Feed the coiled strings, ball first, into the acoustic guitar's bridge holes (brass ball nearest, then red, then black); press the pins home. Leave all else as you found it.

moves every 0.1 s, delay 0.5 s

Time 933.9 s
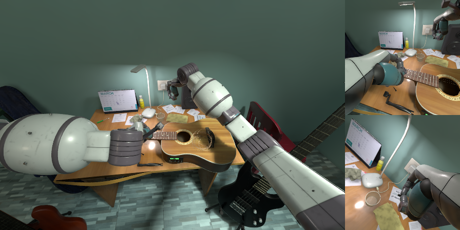C540 R494615426495600506457493590000t524548633i528564636m509555580e581601316 L471616339533590529561503420000t544404617i540364650m508450581e358553285 E494540

R541501458499496500500 L511488511507518505500e496490495
R542501458499495500500 L511492509506517505500e496491496
R541501457499495499500 L511493509506517505500e498491497
R542501457499495499500 L511494508506518504500e498492496
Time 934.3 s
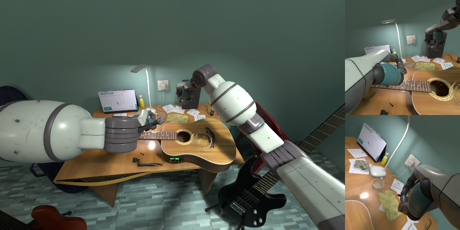C540 R512611408494600506450492586000t524548633i528564636m509555580e600605306 L476606346532591528536516408000t544404617i540364650m508450581e356544284 E494540

R541501457499496500500 L511494509506518504500
R541501457499496500500 L511494508506518505500
R541502457499496500500 L511494508506518505500
R540507459499495500500 L511494508506518505500
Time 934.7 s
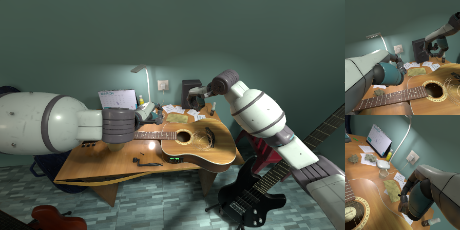C540 R528611391494600506446491583000t524548633i528564636m509555580e619607292 L481601350531591527510525404000t544404617i540364650m508450581e355540283 E494540

R538514461499495500500 L510495508505516505500e503487502
R534522465500495500500 L507497506503510503500e504489503
R531527468500495500500
R527531472499495500500
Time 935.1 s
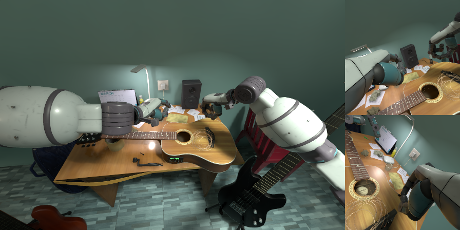C540 R545611374494600507441491580000t524548633i528564636m509555580e638603274 L485599354531591527484533407000t544404617i540364650m508450581e355536283 E494540

R523531477499495500500e521471467
R515530485
R507527493 L500500500
R502525498500500500500
